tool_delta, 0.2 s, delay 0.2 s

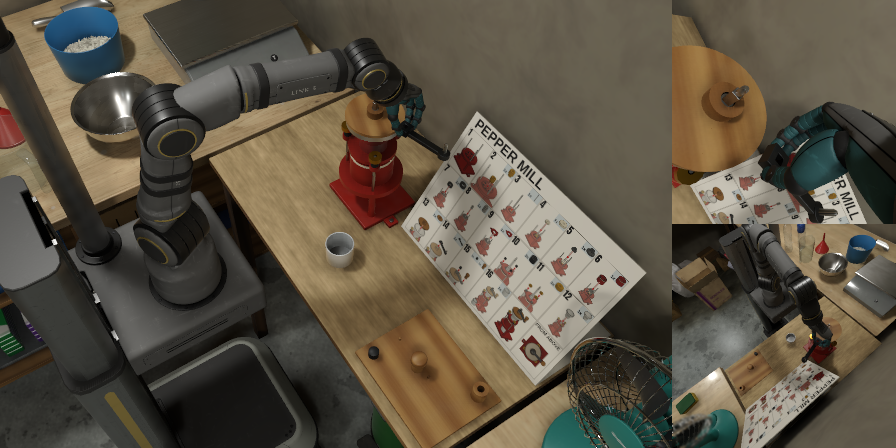R 126 908 869, 9 98 -17, 69 6 72, 18, tips 13 24 104, 20 54 105, 6 54 106. Base. Camera 1183, 0 81 58, 100 0 0

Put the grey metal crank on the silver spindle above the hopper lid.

R547498428492501490485t503529487i498484494m498485493 B500500500
